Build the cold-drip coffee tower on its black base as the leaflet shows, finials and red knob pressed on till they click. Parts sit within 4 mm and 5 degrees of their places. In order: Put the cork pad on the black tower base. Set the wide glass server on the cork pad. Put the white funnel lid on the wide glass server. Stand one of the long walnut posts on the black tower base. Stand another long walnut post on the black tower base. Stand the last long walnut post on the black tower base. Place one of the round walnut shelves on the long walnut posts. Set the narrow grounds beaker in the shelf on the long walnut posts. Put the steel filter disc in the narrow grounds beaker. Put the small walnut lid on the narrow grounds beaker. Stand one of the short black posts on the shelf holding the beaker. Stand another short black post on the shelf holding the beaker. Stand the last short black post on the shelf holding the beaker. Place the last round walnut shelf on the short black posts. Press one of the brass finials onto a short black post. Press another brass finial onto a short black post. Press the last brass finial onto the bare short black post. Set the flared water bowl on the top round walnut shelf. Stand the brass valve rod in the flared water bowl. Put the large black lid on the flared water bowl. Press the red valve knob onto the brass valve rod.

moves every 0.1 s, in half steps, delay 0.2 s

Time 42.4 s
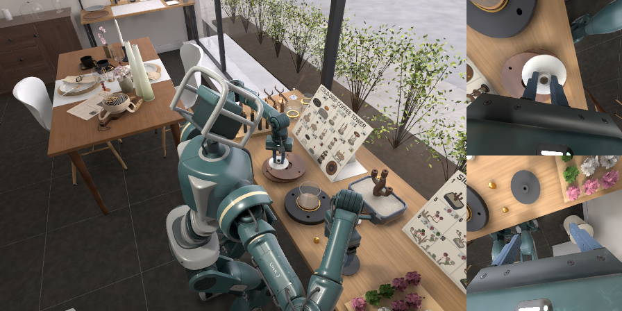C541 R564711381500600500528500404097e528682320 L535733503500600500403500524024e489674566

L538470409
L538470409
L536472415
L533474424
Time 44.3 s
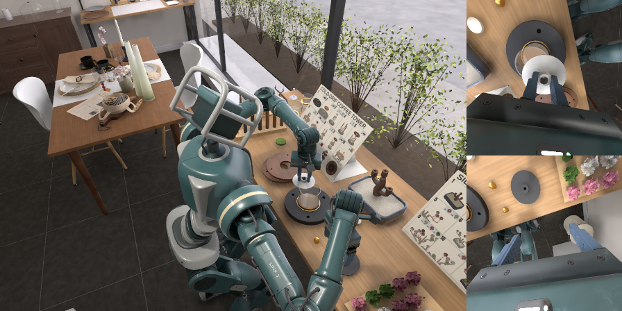C541 R564711380500600500528500404097e528682320 L555724466500600500403500524024e521669534

L516528496
L506524499
L502518499
L499512498
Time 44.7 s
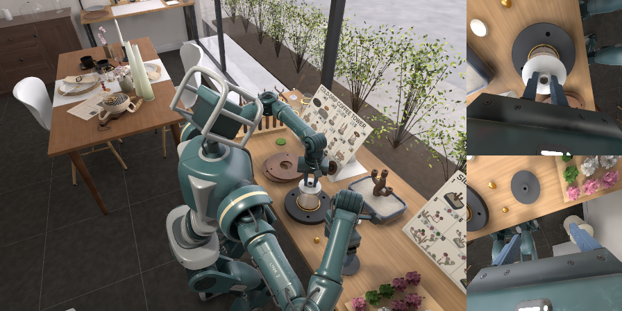C541 R564711380500600500528500404097e528682320 L561730464500600500403500524024e524672530

L500508500
hold
hold
hold
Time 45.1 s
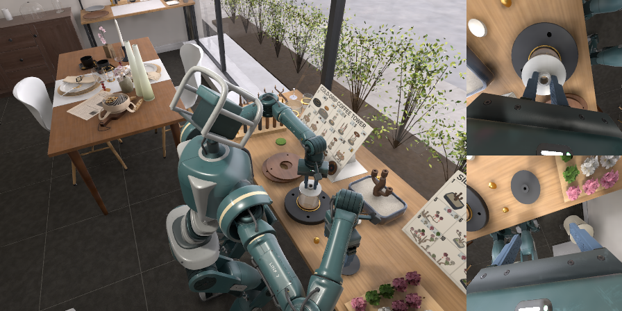C541 R564711381500600500528500404097e528682320 L561732464501600500403501524024e524673530

L498504501
L498500501
L500496500
L500492500
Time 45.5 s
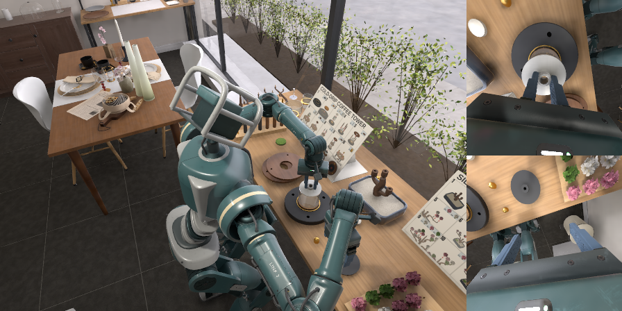C541 R564711381500600500528500404097e528682320 L561732464501600500403501524024e524673530

L498492501
L498498501
L498504501
L497508499
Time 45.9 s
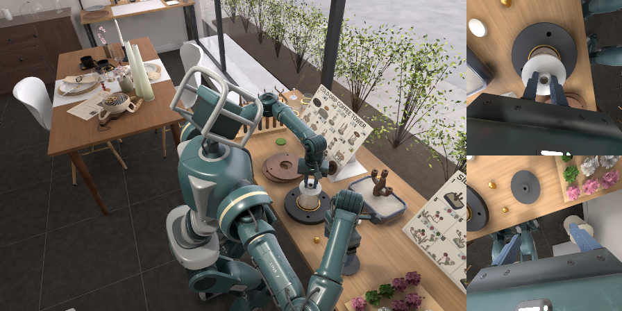C541 R564711380500600500528500404097e528682320 L561731464500600500403500524024e524673530

L499508498
L500510500
L500510500
hold
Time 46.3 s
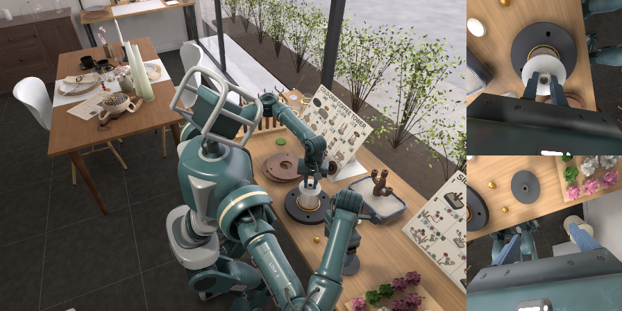C541 R564711380500600500528500404097e528682320 L561732464500600501403500524024e524673530

hold
L500506500
L500502500
L500498500
L500494500
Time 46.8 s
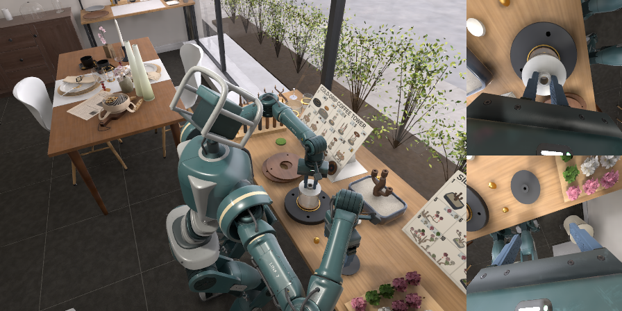C541 R564711380500600500528500404097e528682320 L561732464500600501403500524024e524673530

hold
L502498499
L502504499
L501508497
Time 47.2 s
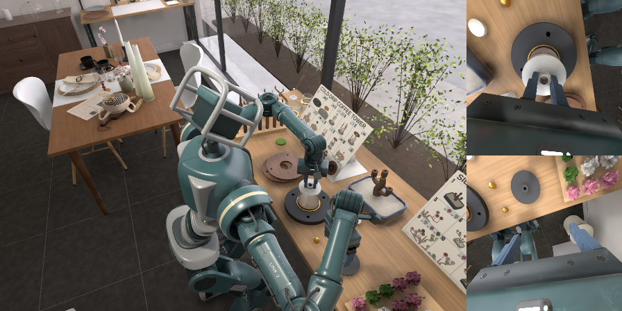C541 R564711380500600500528500404097e528682320 L561731464500600500403500524024e524673531

L501508497
L500506500
hold
L501504502
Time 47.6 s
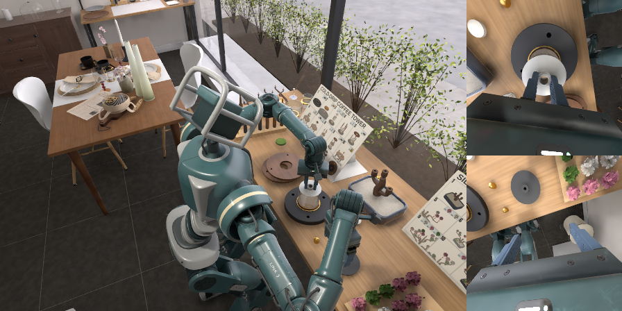C541 R564711380500600500528500404097e528682320 L561732463500600500403500524024e524674530

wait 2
L501500502
L501498502
L500494500
L500490500
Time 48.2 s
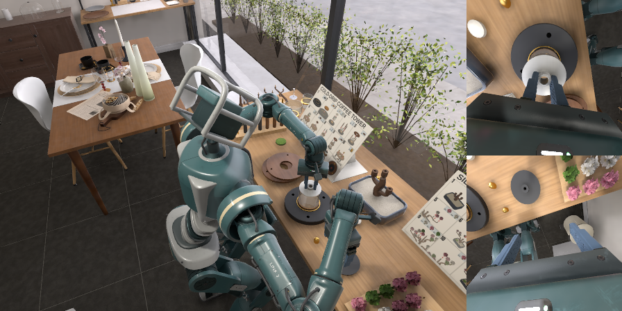C541 R564711381500600500528500404097e528682320 L561732464500600500403500524024e524674530

hold
L501498502
L499504503
L498508501
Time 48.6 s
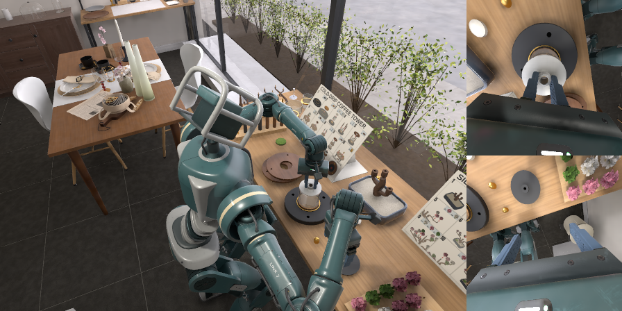C541 R564711380500600500528500404097e528682320 L561731464500600500403500524024e524673530

L500508500
L502508499
hold
L500508500
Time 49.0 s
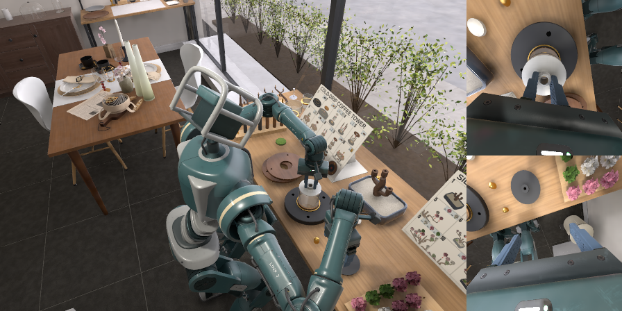C541 R564711380500600500528500404097e528682320 L561732464500600500403500524024e524673530

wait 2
L502506499
L502502499
L500498500
L500494500
hold
L502498499
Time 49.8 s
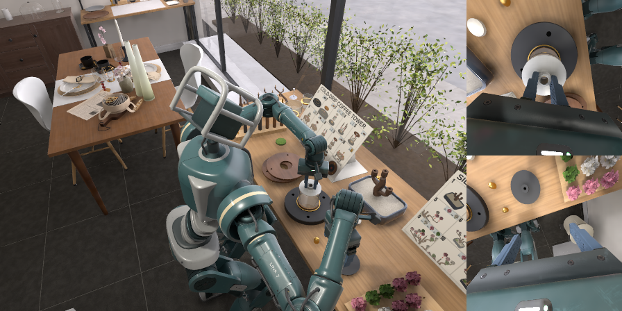C541 R564711380500600500528500404097e528682320 L561732464500600500403500524024e524673530

L502504499e501496497
L501508497e501496497
L499508498
L500508500
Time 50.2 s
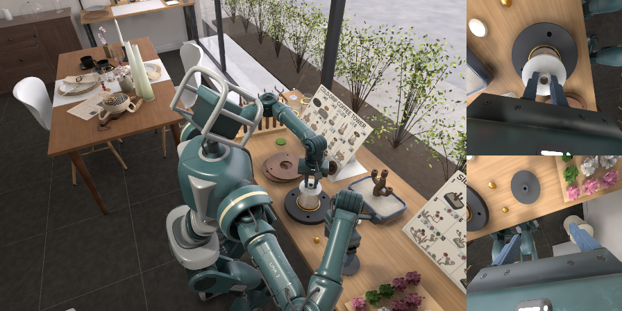C541 R564711380500600500528500404097e528682320 L561732464500600500403500524024e524673530

hold
hold
L498506501
hold
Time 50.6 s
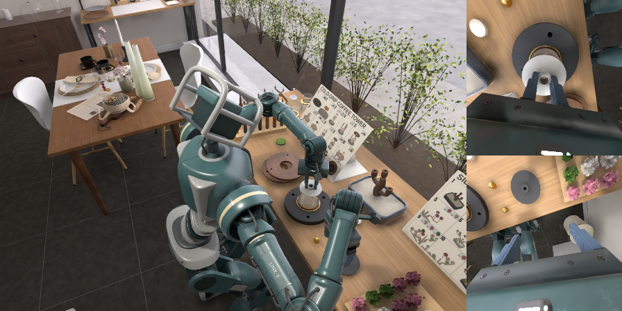C541 R564711380500600500528500404097e528682320 L561732464501600500403501524024e524672530

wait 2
L500504500
L498504501
hold
L497502499
hold
L497504499
hold
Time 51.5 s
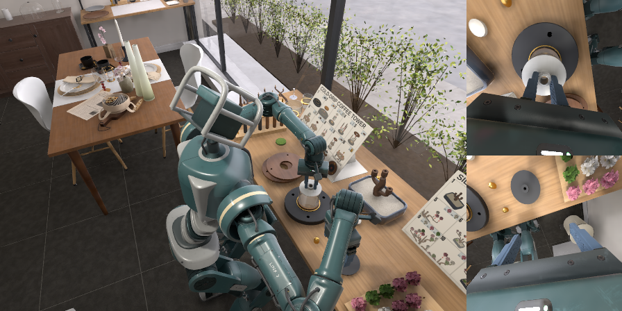C541 R564711380500600500528500404097e528682320 L561732464501600500403501524024e524672530

hold
hold
L500504500
L500506500
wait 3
L498502501
L498500501
L500498500
L500496500
L499494498
L499496498
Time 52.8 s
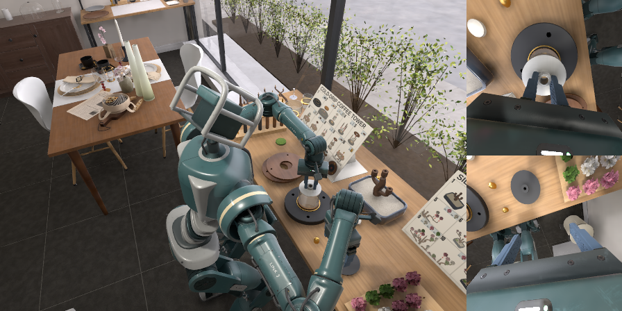C541 R564711380500600500528500404097e528682320 L561732464500600500403500524024e524673530

hold
L501500497
hold
L500500500
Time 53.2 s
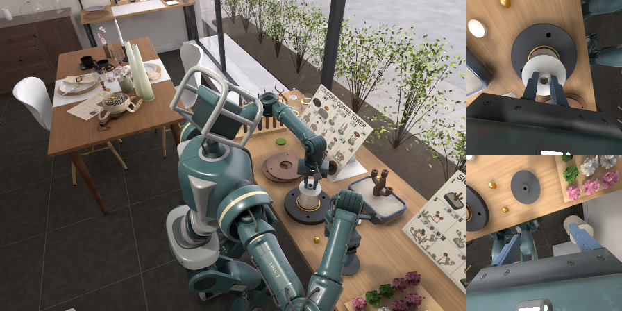C541 R564711381500600500528500404097e528682320 L561732463500600500403500524024e524672530

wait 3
L500500500
L500502500
L500504500498500501500
L500504500496500500500
L500502500496498500500
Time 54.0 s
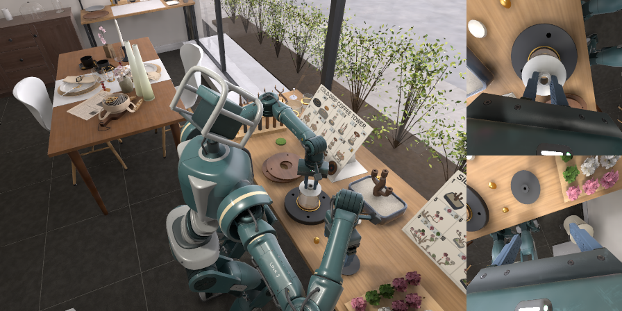C541 R564711381500600500528500404097e528682320 L561732463500600500403500524024e524672530

L500502500496500500500
L500502500494500501500
L501502502
L501502502497500502500
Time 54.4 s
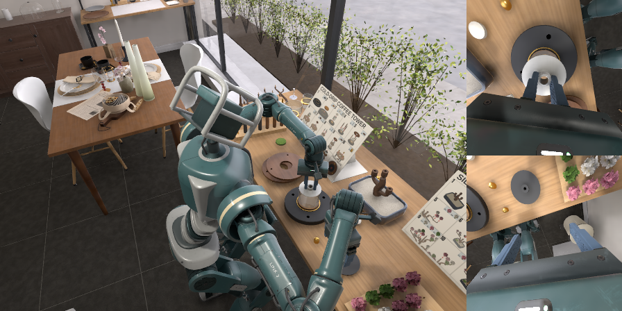C541 R564711380500600500528500404097e528682320 L561733463500600496403501524024e524674531

hold
L500500500497500499500
L500500500499500498500
hold
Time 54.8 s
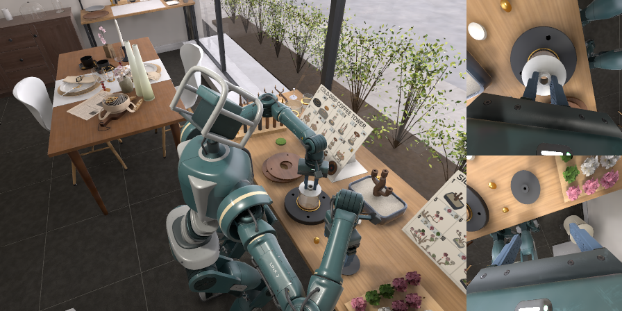C541 R564711380500600500528500404097e528682320 L561733463499600494403500524024e523675533

hold
L500502500500500500514
L500502500500500500512
hold
hold
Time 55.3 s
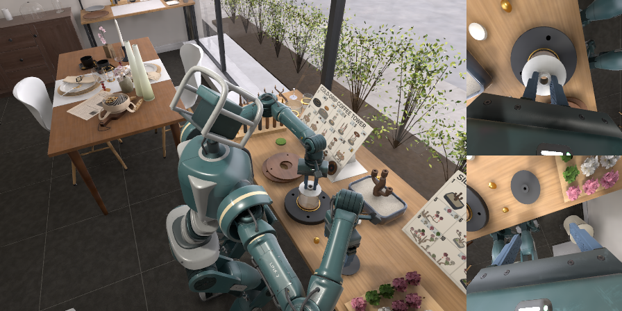C541 R564711380500600500528500404097e528682320 L561733463499600493403501524025e523675533

hold
hold
L500488500
L501476502
L499458510500498500500
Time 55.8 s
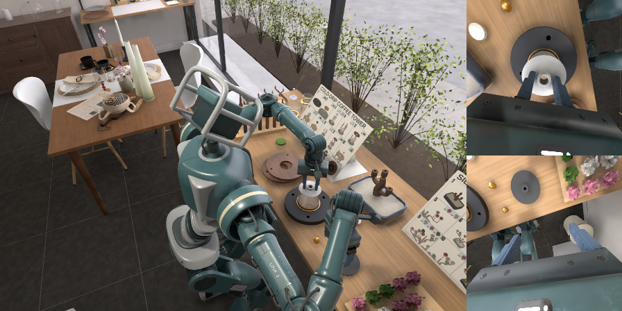C541 R564711380500600500528500404097e528682320 L561733463499600493403501524036e523675533

L498446524500494500500
L496452549500486500500
L494464575502478499500
L494476594503474501500
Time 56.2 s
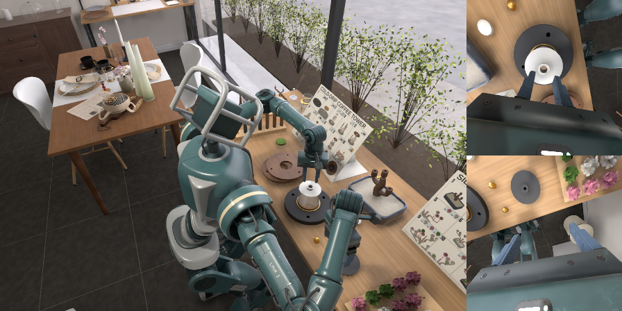C541 R564711380500600500528500404097e528682320 L561723467500600493402501520036e521671535

L492482603501472502500
L492486606501470502500
L492488606503470501500
L492488606503470501500
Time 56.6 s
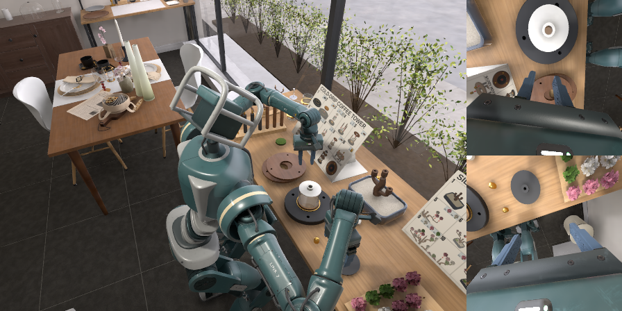C541 R564711380500600500528500404097e528682320 L559718488501600494400501500036e512669548

L492486606503470501500e439492546
L492486606501470502500
L492486606501470502500
L493486608503470501500
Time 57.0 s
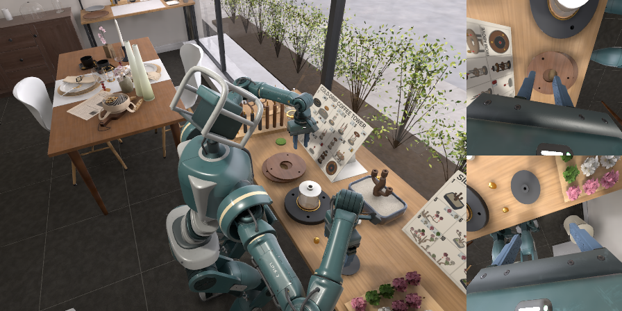C541 R564711381500600500528500404097e528682320 L557715511502600495403501477036e498668560

L492486606503470501500
L493488605503470501500
L493488608503470501500
L492486606501470502500
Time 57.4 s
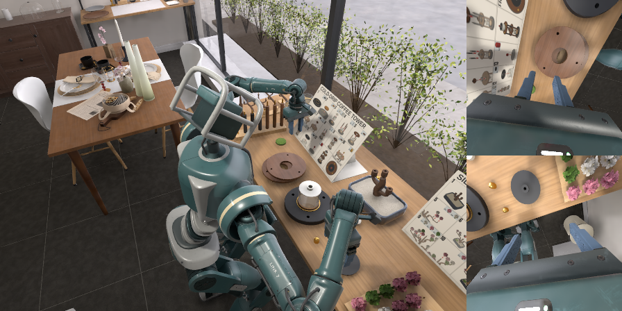C541 R564711380500600500528500404097e528682320 L555712535502600496410500456036e487669566

L492486606501470502500e471494510
L492486606503470501500
L492486606503470501500
L492488606501470502500
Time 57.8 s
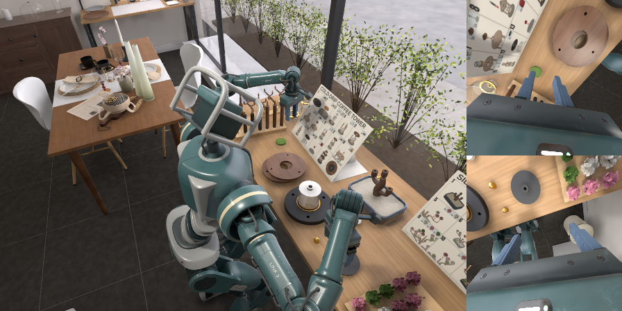C541 R564711381500600500528500404097e528682320 L554709558502600498423500437036e479669569

L492488606501472502500
L493488605503470501500
L492488603503470501500
L492488599502472503500
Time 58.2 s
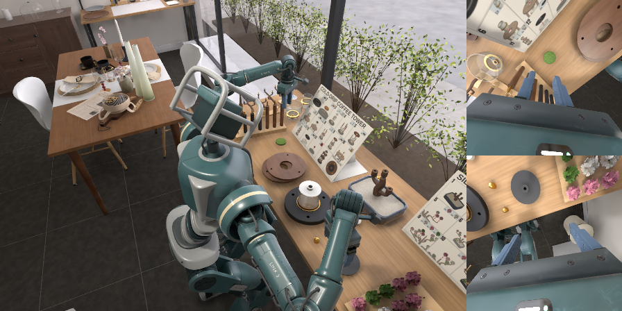C541 R564711381500600500528500404097e528682320 L551706582501600498439499421036e477668570

L494488594502474503500
L498490568503482501500
L499494542502488499500
L500498521
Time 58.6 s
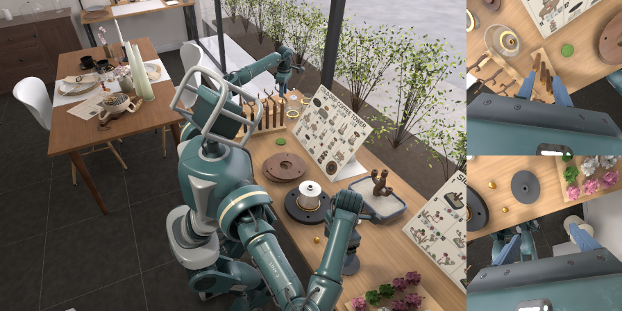C541 R564711381500600500528500404097e528682320 L549703602500600499457499410036e485667567

hold
hold
hold
hold
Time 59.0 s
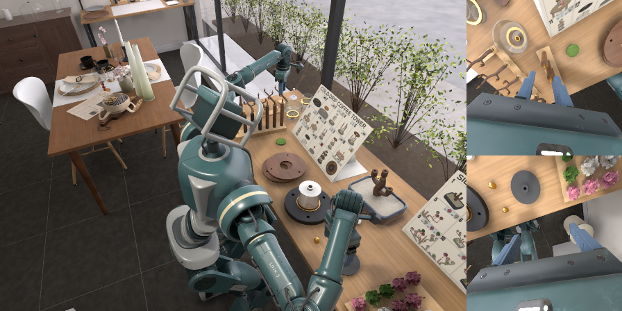C541 R564711380500600500528500404097e528682320 L549703606500600499460500408036e489666565

L502508499
L503518498
L503534498
L503546498
L503556498
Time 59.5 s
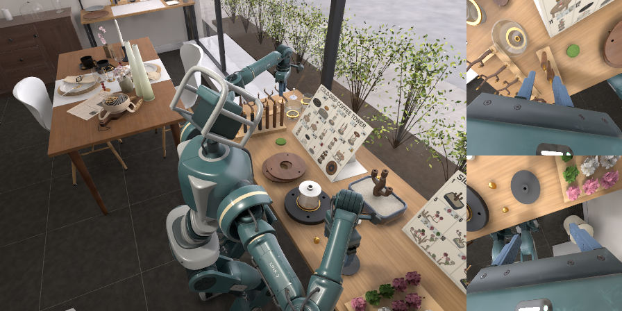C541 R564711380500600500528500404097e528682320 L550705606500600500460500409036e488667565

L502560499
L500562500
L498560501
L500552500
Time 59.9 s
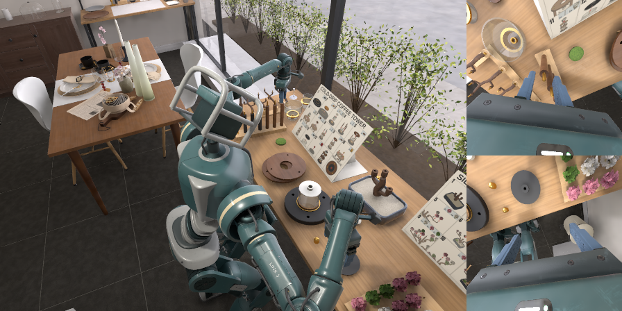C541 R564711381500600500528500404097e528682320 L550716606500600500460500409036e486672567

L500542500
L500528500
L500516500
hold
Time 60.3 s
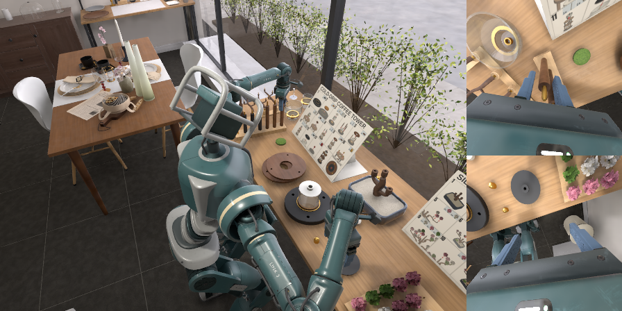C541 R564711381500600500528500404097e528682320 L550728606500600499460500409036e484677569

hold
hold
L500500500501500502476
hold
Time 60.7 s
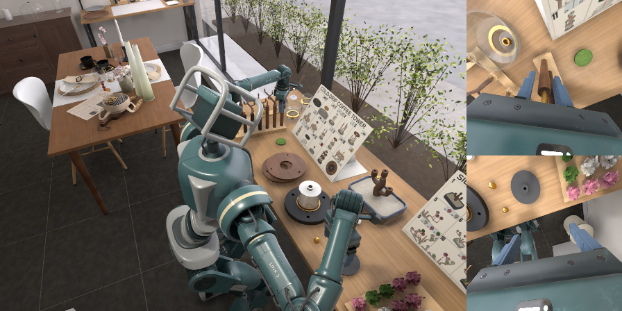C541 R564711380500600500528500404097e528682320 L550730606500600499460500409036e484678569

hold
hold
hold
hold
